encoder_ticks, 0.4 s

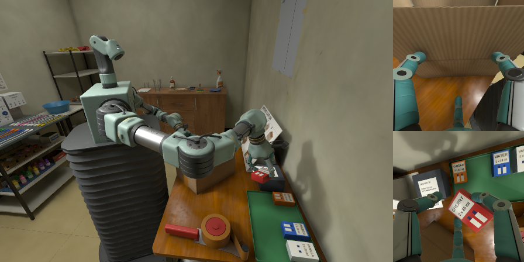R joints 82 54 -80 89 -137 94 -17, 610 -374 184, 34 -5 -94, -86 -42 -29, 63, tips 0 -43 147, 33 18 148, -33 18 148. L joints 33 43 -62 129 -142 50 -74, 382 2 101, 26 -81 -53, -74 -52 43, 135, tips 0 75 147, 66 -38 146, -65 -38 147. Torso joints 349. Base. Camera 182 -881 662, 23 87 -44, 96 -27 -3
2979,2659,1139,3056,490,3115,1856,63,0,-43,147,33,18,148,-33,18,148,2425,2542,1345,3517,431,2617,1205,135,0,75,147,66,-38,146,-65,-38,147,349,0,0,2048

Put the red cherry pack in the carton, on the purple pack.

3158,2600,1036,3220,589,3303,1498,47,0,-43,147,26,17,146,-27,17,147,2425,2542,1345,3517,430,2617,1205,136,0,75,147,66,-38,147,-65,-38,146,349,0,0,2048
